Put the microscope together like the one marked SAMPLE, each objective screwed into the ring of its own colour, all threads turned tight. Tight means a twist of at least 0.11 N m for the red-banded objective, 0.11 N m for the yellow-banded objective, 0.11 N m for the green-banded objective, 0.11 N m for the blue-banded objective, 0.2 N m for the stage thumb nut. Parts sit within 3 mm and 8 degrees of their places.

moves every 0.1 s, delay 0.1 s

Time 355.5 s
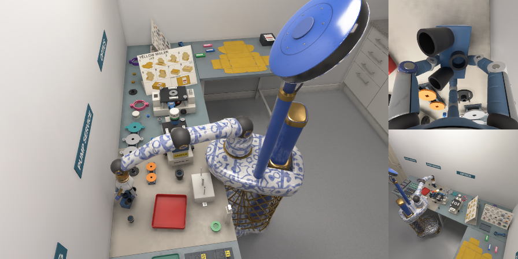C548 R412814410499600499424500564045t500468646i527519646m478513645e485719427

Ri464472474m531482478
Ri465470474m527484481
Ri466469474
hold
Ri467468473
hold
Ri467467473m527485482
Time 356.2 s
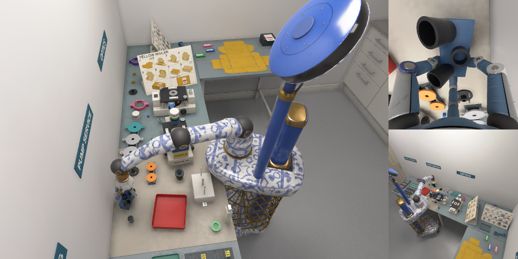C548 R412814410499600499424500564040t500469646i525520645m482510643e485719427

R500498500
hold
Ri467466473m526486483
hold
Ri468466473m525487484
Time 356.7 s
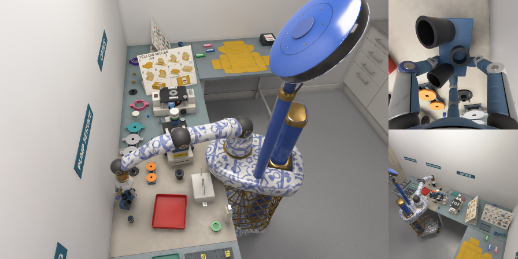C548 R412814410499600499424500564040t500469646i526519646m483511643e485719427

R501497500
R501487501
R501475503i467466473m523487486
R504459508
R507447514
